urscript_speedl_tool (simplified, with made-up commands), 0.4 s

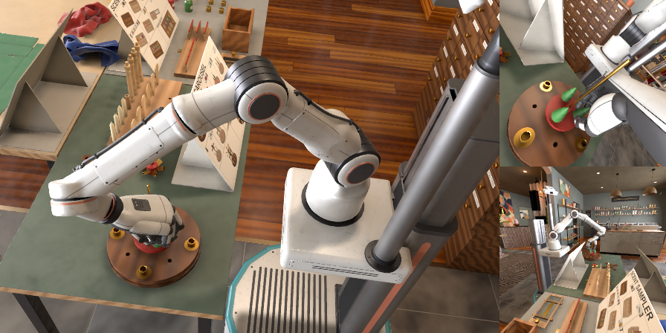R -155 962 621, 6 100 2, 92 -6 38, 17, tips 21 48 176, 33 85 178, 8 87 178, -14 58 86, -30 54 77. Base. Camera 1059, 6 74 67, 100 -9 0

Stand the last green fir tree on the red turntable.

speedl(in_tool([0.000, 0.001, -0.030, 0.00, 0.00, 0.00]), a=5)
rq_move(202)
set_thumb([-0.001, -0.015, 0.000])
set_index([0.000, 0.017, 0.000])
set_middle([0.000, 0.015, 0.000])
set_ring([0.000, 0.001, 0.005])
set_little([0.001, 0.000, 0.005])
set_base([0.000, 0.000, 0.000])
